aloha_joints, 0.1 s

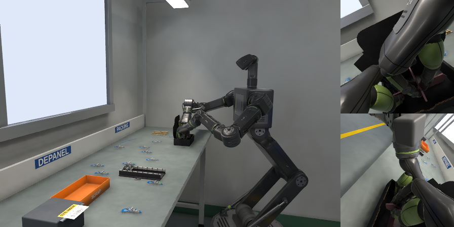R joints 64 33 -65 109 73 -68 1, 439 -14 60, -1 2 -100, 38 93 2, 0, tips 15 38 124, 23 51 125, 5 52 124, -11 42 56, -22 42 51. L joints 53 35 -64 116 36 -69 62, 473 26 29, 2 -28 -96, -96 26 -10, 0, tips 15 -38 124, 24 -51 126, 6 -52 125, -10 -43 56, -22 -42 51. Torso joints 383. Base. Camera 664 1716 444, -6 -99 -14, -100 6 1
[0.930, 0.607, -1.119, 2.031, 0.626, -1.212, 1.081, 0.00, 0.015, -0.038, 0.124, 0.024, -0.051, 0.126, 0.006, -0.052, 0.125, -0.010, -0.043, 0.056, -0.022, -0.042, 0.051, 1.124, 0.579, -1.135, 1.899, 1.275, -1.185, 0.016, 0.00, 0.015, 0.038, 0.124, 0.023, 0.051, 0.125, 0.005, 0.052, 0.124, -0.011, 0.042, 0.056, -0.022, 0.042, 0.051, 0.383, 0.000, 0.000, 0.000]

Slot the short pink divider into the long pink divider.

[0.928, 0.607, -1.121, 2.029, 0.624, -1.211, 1.080, 0.00, 0.017, -0.052, 0.119, 0.023, -0.044, 0.123, 0.006, -0.046, 0.122, -0.011, -0.043, 0.056, -0.022, -0.042, 0.051, 1.113, 0.580, -1.140, 1.897, 1.264, -1.176, 0.012, 0.00, 0.016, 0.050, 0.120, 0.022, 0.045, 0.123, 0.006, 0.047, 0.122, -0.011, 0.042, 0.056, -0.022, 0.042, 0.051, 0.383, 0.000, 0.000, 0.000]
